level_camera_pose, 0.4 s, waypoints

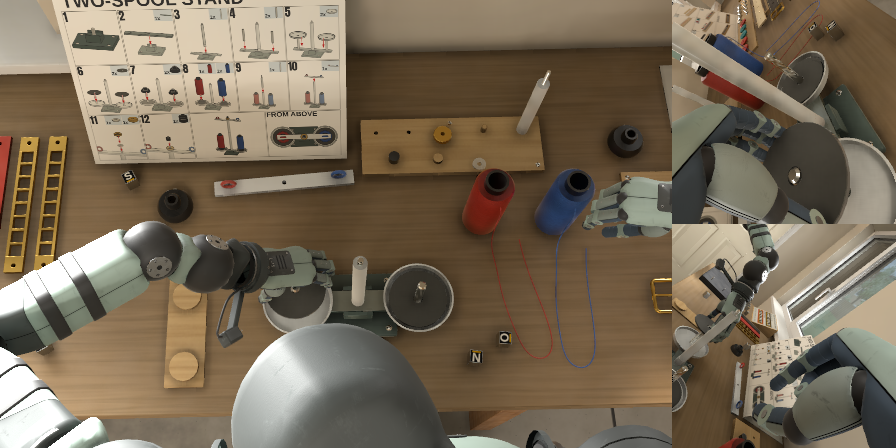R 306 863 312, -42 90 7, -89 -43 17, 7, tips 13 25 104, 13 53 106, 6 36 62, -9 33 55. L -66 1057 291, 2 100 1, -96 3 -28, 81, tips 12 10 103, 18 -84 105, 4 -84 105, -10 -80 102. Base. Camera 1935, -1 94 35, 100 1 0
R576716328458590507411457517007t500500500i500500500m500500500r500500500 L484764323502600501404503472081t500500500i500500500m500500500r500500500 B500500500

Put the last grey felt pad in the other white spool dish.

R576716328458591507411457517008m500501499 L483769323503600501404503472067t501488503i500507501m501505501r500501500
